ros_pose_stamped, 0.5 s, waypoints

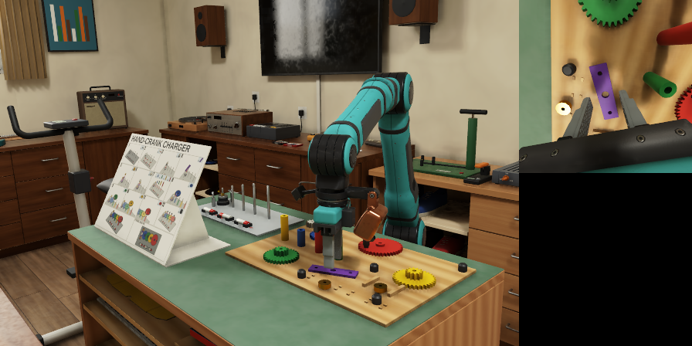R 782 355 42, 0 0 -100, -89 -46 0, 44. Camera 1467 1043 446, -58 -79 -22, -80 60 -4
pose: {position: {x: 0.7815, y: 0.3549, z: 0.0423}, orientation: {x: 0.855, y: -0.519, z: 0.001, w: 0.002}}
gripper: {position: 0.0436}

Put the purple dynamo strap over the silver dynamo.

pose: {position: {x: 0.7819, y: 0.3545, z: 0.0213}, orientation: {x: 0.855, y: -0.519, z: -0.001, w: -0.003}}
